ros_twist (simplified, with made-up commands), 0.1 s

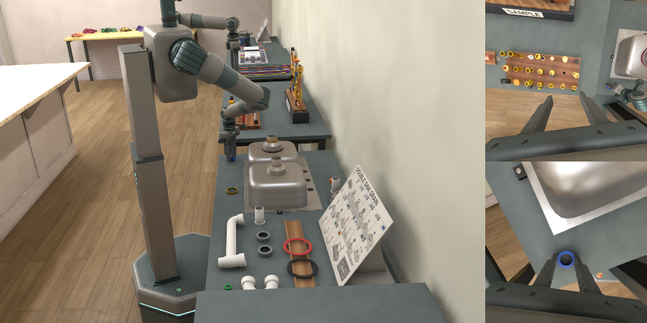R 352 198 18, 0 -1 -100, -78 -63 1, 43. L 505 500 427, 0 0 -100, -11 -99 0, 67. Base. Camera -315 -1858 984, 31 86 -42, 93 -35 -4

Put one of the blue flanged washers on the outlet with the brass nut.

right_twist: {linear: {x: 0.010, y: -0.011, z: 0.148}, angular: {x: -0.02, y: 0.02, z: 0.05}}
right_gripper: {position: 0.033}
left_twist: {linear: {x: 0.000, y: 0.000, z: 0.000}, angular: {x: 0.00, y: 0.00, z: 0.00}}
left_gripper: {position: 0.067}
cmd_vel: {linear: {x: 0.000, y: 0.000}, angular: {z: 0.00}}
